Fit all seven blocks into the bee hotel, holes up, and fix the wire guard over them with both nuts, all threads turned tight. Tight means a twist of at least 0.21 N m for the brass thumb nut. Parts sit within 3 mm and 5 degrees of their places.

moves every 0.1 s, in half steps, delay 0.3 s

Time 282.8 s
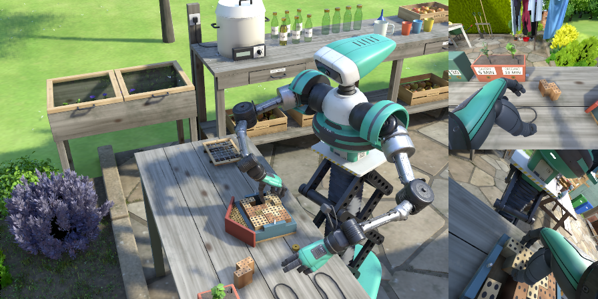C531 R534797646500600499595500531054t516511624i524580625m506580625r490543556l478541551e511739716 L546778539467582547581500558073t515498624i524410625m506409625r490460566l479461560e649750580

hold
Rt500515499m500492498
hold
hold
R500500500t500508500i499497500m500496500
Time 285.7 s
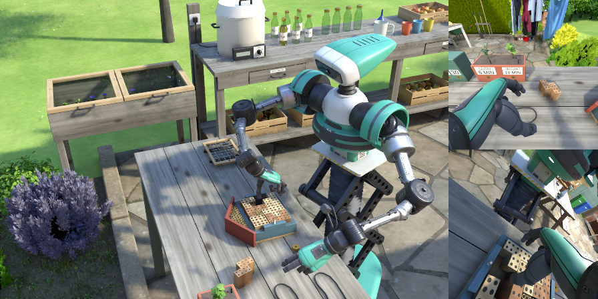C531 R530791645499600492595503530073t515503624i524591625m506591626r490540566l479540559e509736719 L546778539466582547581500558073t515498624i524410625m506409625r490460566l479461560e649750581

R438490498463504505500
R443490498466504505500
R457492500475502504500
R474496499485500502500
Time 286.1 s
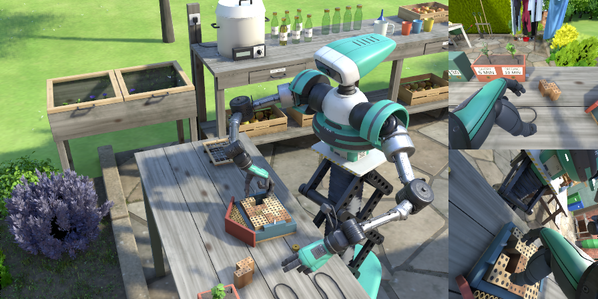C531 R517789644496594466596513525073t515503624i524591625m506591626r490540566l479540559e507737731 L546778539466582547581500558073t515498624i524410625m506409625r490460566l479461560e649750581

R490498499493500502500
Re497492503
R500498500
hold
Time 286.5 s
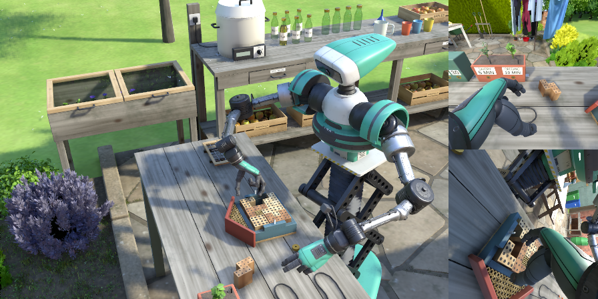C531 R511787643494589454596518522073t515503624i524591625m506591626r490540566l479540559e507738736 L546778539466582547581500558073t515498624i524410625m506409625r490460566l479461560e649750581

R500502500
R501516501
R500532503501500499500
R500540503
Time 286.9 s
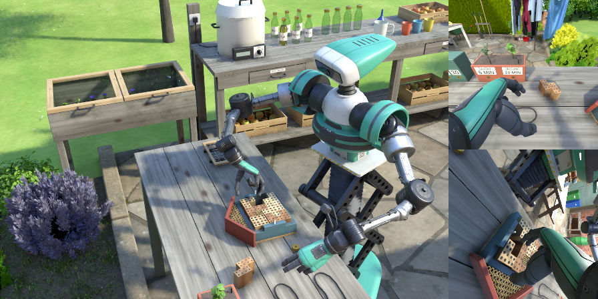C531 R510787643493589454596518522073t515503624i524591625m506591626r490540566l479540559e507737736 L546778539466582547581500558073t515498624i524410625m506409625r490460566l479461560e649750580

R500542500
R500538500
R500530500
R501516501
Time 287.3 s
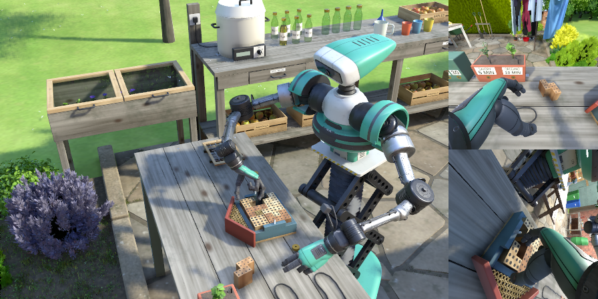C531 R511795644494589455596518522073t515503624i524591625m506591626r490540566l479540559e508740736 L546778539466582547581500558073t515498624i524410625m506409625r490460566l479461560e649750580

R501508501
R501502501m501503499
Rm501504499
hold
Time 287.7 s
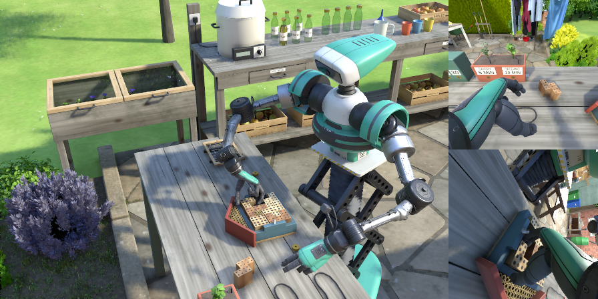C531 R510799644494589455596517522072t515503624i524591625m506588626r490540566l479540559e508742736 L546778539467582547581500558073t515498624i524410625m506409625r490460566l479461560e649750580

R500500500m501505500
R497500500
R496500499m501505500
R496500499m501504500
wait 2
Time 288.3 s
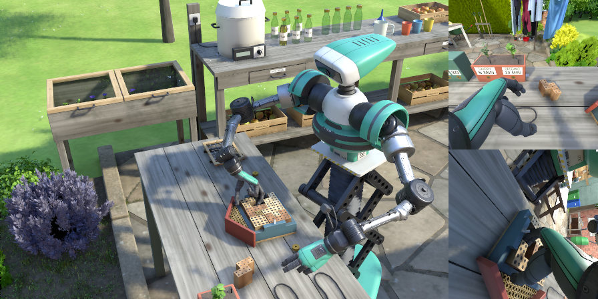C531 R510799643494589455596517522073t515503624i524591625m506591625r490540566l479540559e508742735 L546778539467582547581500558073t515498624i524410625m506409625r490460566l479461560e649750580

hold
R497498500
Rm500501500
R497498500m500499500
Rm500498500
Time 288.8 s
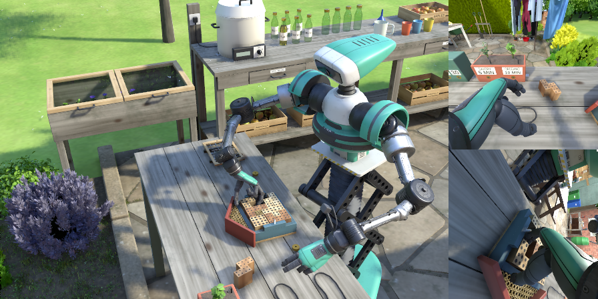C531 R509799643494589455596518522074t515503624i524591625m507593625r490540566l479540559e508742735 L546778539466582547581500558073t515498624i524410625m506409625r490460566l479461560e649750580

Rm500498500
hold
hold
Ri500499500
R497500500
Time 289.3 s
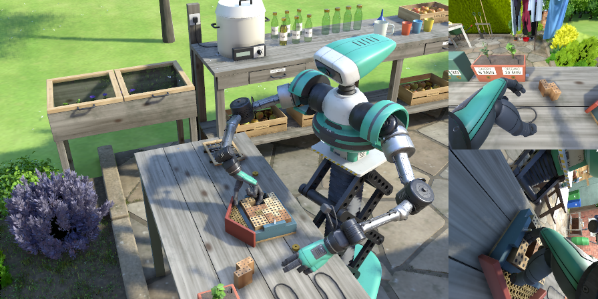C531 R509799643494589455596518522074t515503624i524591625m507592625r490540566l479540559e508742735 L546778539466582547581500558073t515498624i524410625m506409625r490460566l479461560e649750580

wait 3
R504496501
R507492504499500501500
R506478502
R501464501
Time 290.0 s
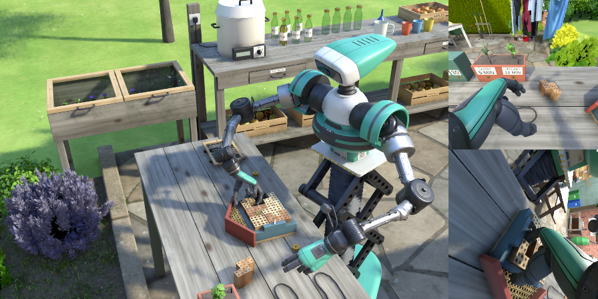C531 R508799643494589455596518522074t515503624i524591625m507592625r490540566l479540559e508742735 L546778539466582547581500558073t515498624i524410625m506409625r490460566l479461560e649750580

R500446500e493474502
R500440500
R501458501
hold
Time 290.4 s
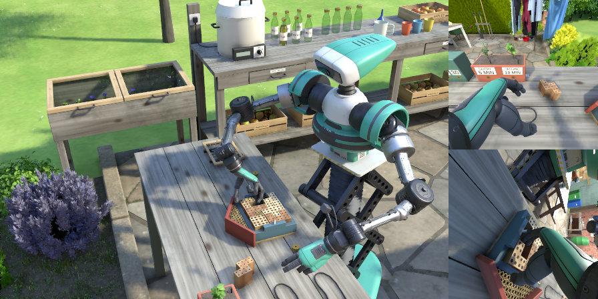C531 R509794643493589454596519522073t515503624i524590625m507592625r490540566l479540559e507739736 L546778539466582547581500558073t515498624i524410625m506409625r490460566l479461560e649750580

hold
hold
R500496503503504500500 L490494502497500497500i500499500m500499500
R499490510506510500500 L475488507493500493500
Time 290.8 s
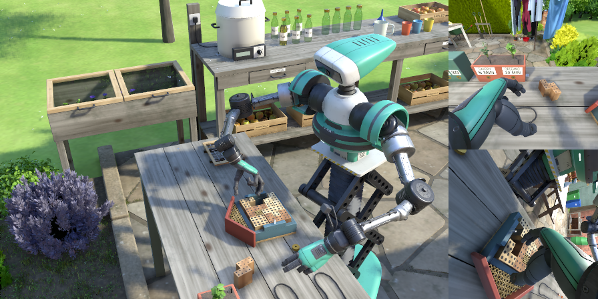C531 R509787644493589454596518522073t515503624i524590625m507592625r490540566l479540559e507737736 L546778539466582547581500558073t515498624i524410625m506409625r490460566l479461560e649750580

R499484523511520499500 L447478517484502488500i500499500
R498480533516528500500 L424470526476502482500
R495478539520532499500 L408464531470502479500
R496482541521534497500 L404464533469502478500
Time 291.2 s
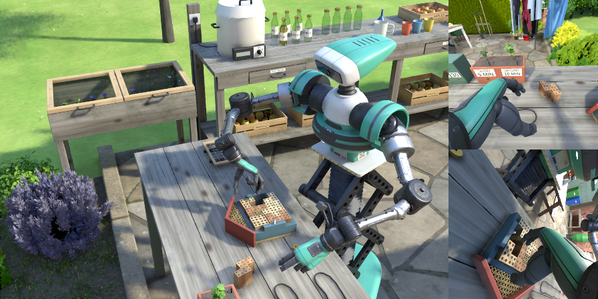C531 R509785646490591459597517515073t515503624i524590625m507592625r490540566l479540559e507736738 L541776540470586542582500558074t515498624i524409625m506409625r490460566l479461560e645749580

R497488540520534496500 L403468532468502479500
R497492540520534496500 L403470532468502479500
R495492539519534493500e502486528 L406482531468502479500
R495494539519534493500e502484525 L413498530470502479500
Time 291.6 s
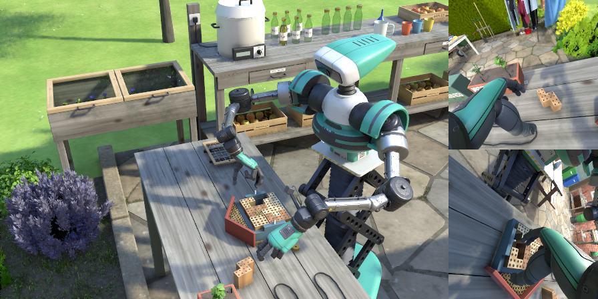C531 R508782655484595475599515494073t515503624i524590625m507592625r490540566l479540559e506733745 L523770546485596523582499557074t515498624i524409625m506408625r490460566l479461560e626744580

R494496540518534492500 L432528523476502484500
R494496540519534490500 L457554515484500491500
R495496539518534489500 L481570507493500496500
R497496537518534489500 L496572502
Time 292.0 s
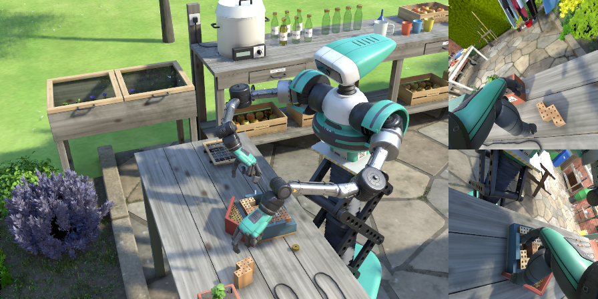C531 R507781663485599492595513472073t515503624i524590625m507592625r490540566l479540559e507730750 L505769550499600503583499556074t515498624i524409625m506408625r490460566l479461560e606738587

R495496539516534488500 L503572500
R494496540515534486500 L503566500
R493498542515534486500 L501548501
R491498543513534485500 L499526501
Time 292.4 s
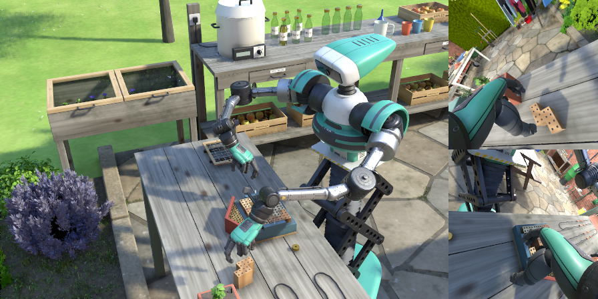C531 R507780672493599508586510451073t515503624i524590625m507592625r490540566l479540559e508729756 L503784551501600500583499556074t515498624i524409625m506408625r490460566l479461560e603743590

R493498542513534485500 L500510500
R493498542512534484500
R493498542510532482500
R490500542510534482500
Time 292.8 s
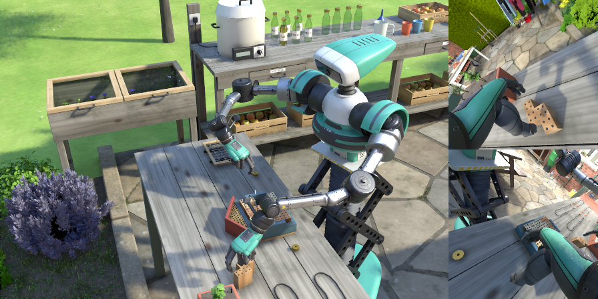C531 R505780681507598517572507431073t515503624i524590625m507592625r490540566l479540559e511729764 L503791551501600500583499556074t515498624i524409625m506408625r490460566l479461560e603745591

R491500543510534482500
R491500543509534481500
R491500543507534480500
R493500544504534480500
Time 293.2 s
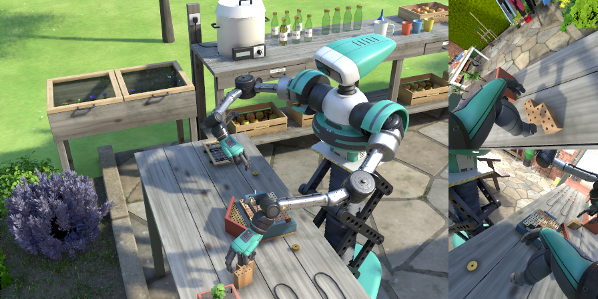C531 R504780690524595521554505416073t515503624i524590625m507592625r490540566l479540559e514729772 L503791551500600500583499556074t515498624i524409625m506408625r490460566l479461560e603745591

R493500544504534480500
R493500544504534480500
R493502544502532480500
R493502542500530482500
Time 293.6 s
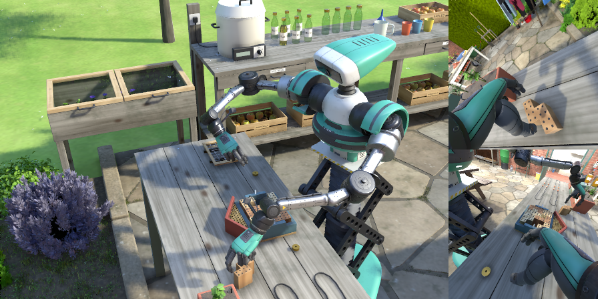C531 R503779699542589516532502405073t515503624i524590625m507592625r490540566l479540559e519727780 L503791551500600500583499556074t515498624i524409625m506408625r490460566l479461560e603745591

R495502533502522486500
R497502519499514492500
R499502507500506497500 L500500500
hold
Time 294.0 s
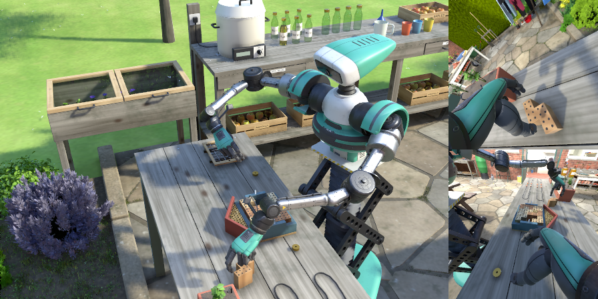C531 R502779707556583507512500401073t515503624i524590625m507592625r490540566l479540559e525726787 L503791551500600500583499556074t515498624i524409625m506408625r490460566l479461560e603745591

R501498499500500500500
hold
hold
L501502499
L504506496
